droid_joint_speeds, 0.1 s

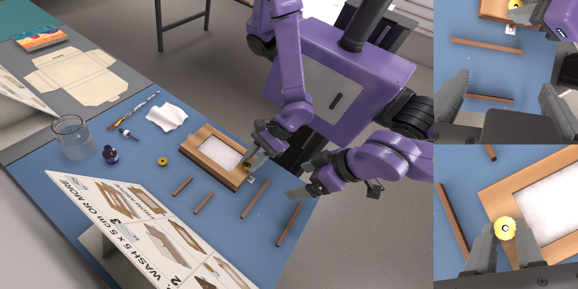R joints 149 -5 54 131 -72 -57 -30, 365 -18 836, 52 -11 -84, -20 -98 0, 27. L joints 143 61 48 136 -41 -66 -6, 360 121 913, 4 -40 -91, -100 -10 0, 94. Torso joints 629. Base. Camera 760 119 1395, -52 -35 -78, -68 72 13

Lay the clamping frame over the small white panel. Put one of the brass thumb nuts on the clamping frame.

[0.01, 0.00, -0.03, 0.04, -0.12, 0.06, 0.11, 0.54, 0.00, 0.00, 0.00, 0.00, 0.00, 0.00, 0.00, 0.00, 0.000, 0.000, 0.000, 0.00]
